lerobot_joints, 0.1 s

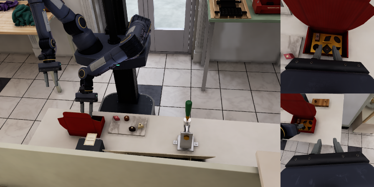R joints 5 19 -11 136 162 15 -14, 437 -243 942, 63 14 -77, 21 -98 -1, 40. L joints -1 76 36 98 55 -65 113, 543 -32 830, 64 3 -77, 3 -100 -1, 34. Torso joints 548. Base. Camera 1373 472 1835, -70 -17 -69, -16 98 -7
{"right_j1.pos": 5.2, "right_j2.pos": 19.1, "right_j3.pos": -10.6, "right_j4.pos": 135.7, "right_j5.pos": 161.7, "right_j6.pos": 15.2, "right_j7.pos": -13.5, "right_grip.pos": 36, "left_j1.pos": -1.5, "left_j2.pos": 76.4, "left_j3.pos": 36.3, "left_j4.pos": 98.3, "left_j5.pos": 55.2, "left_j6.pos": -64.8, "left_j7.pos": 113.0, "left_grip.pos": 31, "t1.pos": 547.7, "forward.pos": 0.0, "left.pos": 0.0, "turn_left.pos": 0.0}

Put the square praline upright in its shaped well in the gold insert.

{"right_j1.pos": 5.2, "right_j2.pos": 19.1, "right_j3.pos": -10.6, "right_j4.pos": 135.7, "right_j5.pos": 161.7, "right_j6.pos": 15.2, "right_j7.pos": -13.5, "right_grip.pos": 36, "left_j1.pos": -1.2, "left_j2.pos": 78.8, "left_j3.pos": 35.1, "left_j4.pos": 95.3, "left_j5.pos": 53.3, "left_j6.pos": -63.4, "left_j7.pos": 113.3, "left_grip.pos": 27, "t1.pos": 547.7, "forward.pos": 0.0, "left.pos": -0.1, "turn_left.pos": 0.0}
